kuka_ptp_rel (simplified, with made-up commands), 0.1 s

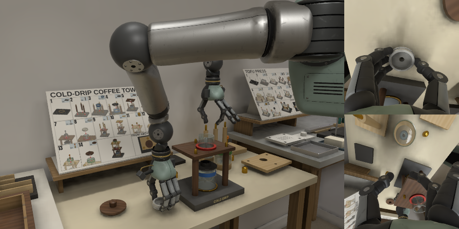R joints 116 27 -119 115 -65 14 -8, 471 -124 230, 0 0 -100, -100 -4 0, 35, tips 0 -27 145, 23 103 129, 0 25 146, -23 102 129. L joints 89 35 -124 101 -56 -8 -38, 474 207 23, 0 0 -100, 98 -21 0, 55, tips 0 37 145, 23 -27 147, 0 -35 147, -23 -27 147. Torso joints 806. Base. Camera -13 815 466, 58 -79 -20, -81 -59 -1

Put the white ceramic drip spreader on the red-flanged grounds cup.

R: PTP_REL {A1 0.28, A2 2.11, A3 -1.61, A4 -1.01, A5 0.06, A6 -0.18, A7 -4.04}
L: GRIP(37.9)
L: SET_thumb({thumb_x 0.0, thumb_y -4.3, thumb_z -1.0})
L: SET_index({index_x 0.0, index_y 1.1, index_z -0.4})
L: SET_middle({middle_x 0.0, middle_y 1.9, middle_z -0.6})
L: SET_ring({ring_x 0.0, ring_y 1.4, ring_z -0.4})
